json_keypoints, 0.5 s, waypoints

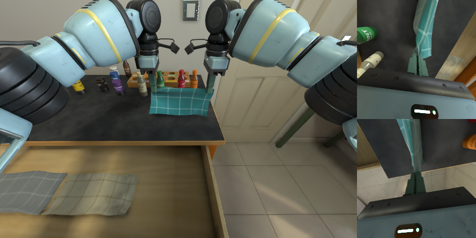R 649 -116 969, -1 1 -100, 100 2 -1, 2. L 656 96 970, 0 1 -100, -100 -2 0, 3. Base. Head 0 42. Camera 235 0 1189, 74 0 -67, 0 -100 0
{"right": {"points": [649.5, -116.4, 1088.7, 637.4, -115.9, 968.8, 659.8, -115.5, 968.6]}, "left": {"points": [656.4, 95.6, 1089.5, 644.5, 96.1, 969.6, 667.2, 96.6, 969.5]}, "base": [0.0, 0.0, 0.000], "head": [0.002, 0.734]}

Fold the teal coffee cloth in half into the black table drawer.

{"right": {"points": [634.5, -113.1, 1115.4, 623.7, -112.8, 995.4, 644.0, -112.4, 995.3]}, "left": {"points": [639.6, 99.0, 1115.8, 629.0, 99.8, 995.8, 649.0, 100.3, 995.7]}, "base": [0.0, 0.1, 0.000]}
